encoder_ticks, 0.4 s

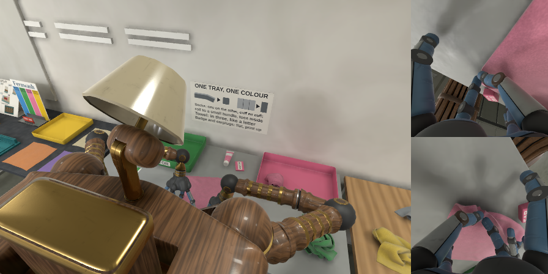R joints 48 77 -109 133 68 -76 1, 456 -81 851, 0 16 -99, 5 99 16, 2, tips 0 0 176, 115 0 177, -1 21 176, -115 0 177. L joints 45 82 -111 111 102 -83 -124, 463 159 832, -48 -4 -88, 87 -14 -47, 0, tips 0 7 180, 116 0 177, -2 -7 182, -115 0 177. Torso joints 315. Base. Camera -243 -282 1908, 75 29 -60, 35 -94 -1
2590,2929,809,3560,2823,1183,2059,2,0,0,176,115,0,177,-1,21,176,-115,0,177,2558,2977,781,3307,3203,1108,640,0,0,7,180,116,0,177,-2,-7,182,-115,0,177,315,0,0,2048

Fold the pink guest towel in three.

2590,2929,809,3560,2823,1183,2059,0,0,11,168,115,0,177,0,6,167,-115,0,177,2559,2984,794,3305,3214,1098,638,0,0,-11,169,115,0,177,0,23,164,-115,0,178,315,0,0,2048
